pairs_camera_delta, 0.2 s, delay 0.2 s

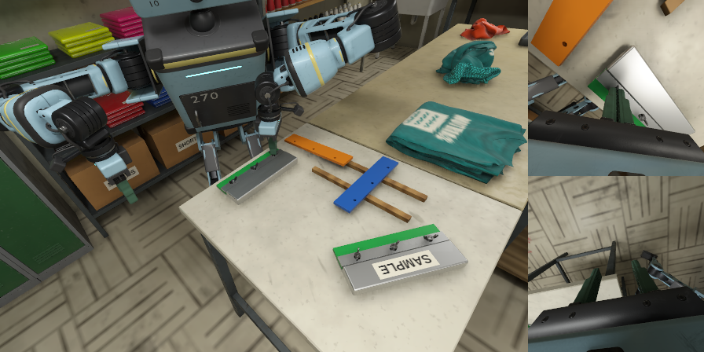R -345 40 676, 11 74 66, -68 -43 59, 55. L 31 -85 871, 10 74 67, -21 67 -71, 2. Base. Camera 566, -11 -74 -67

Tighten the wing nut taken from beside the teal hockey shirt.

R: position x=+0 y=+0 z=+0 | L: position x=+0 y=+0 z=+0 rotation rx=+3.3 ry=+22.7 rz=+20.6 grip=-2 | base forward=+0 left=+0 turn_left=+0.0
